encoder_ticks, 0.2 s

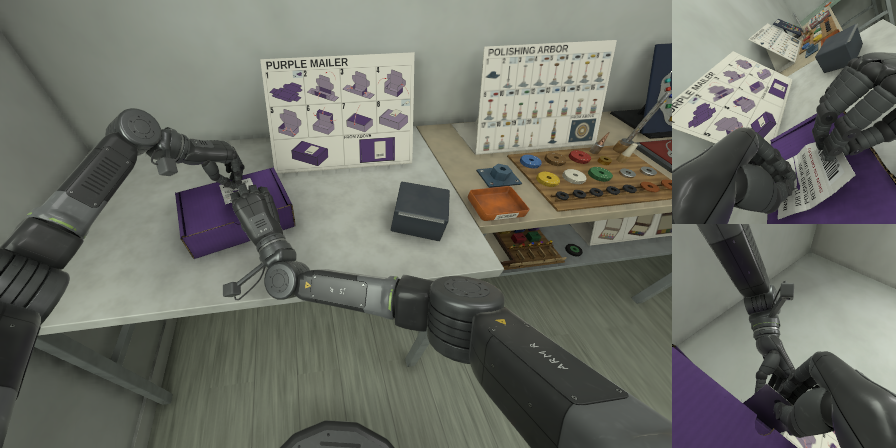R joints 59 -6 -92 63 -71 -51 120, 565 242 105, 82 48 -31, 22 24 95, 0, tips 14 43 123, 19 53 125, 3 52 125, -12 45 121, -28 50 109. L joints 64 41 -43 63 91 -66 -47, 632 279 92, 11 -14 -98, -60 78 -17, 0, tips 15 -43 123, 21 -51 126, 4 -49 125, -13 -51 122, -28 -53 110. Torso joints 257. Base. Head 3 44. Camera 109 7 544, 67 4 -74, 5 -100 0
2720,1975,997,2768,1245,1464,3415,0,14,43,123,19,53,125,3,52,125,-12,45,121,-28,50,109,2780,2512,1554,2761,3078,1293,1518,0,15,-43,123,21,-51,126,4,-49,125,-13,-51,122,-28,-53,110,257,0,0,2048,2082,2549

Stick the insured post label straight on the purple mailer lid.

2720,1975,998,2769,1246,1464,3414,0,13,58,117,20,40,119,4,43,121,-12,45,121,-28,50,109,2778,2509,1553,2757,3077,1295,1515,0,19,-72,107,19,-32,117,5,-41,120,-13,-51,122,-28,-53,110,257,0,0,2048,2082,2549
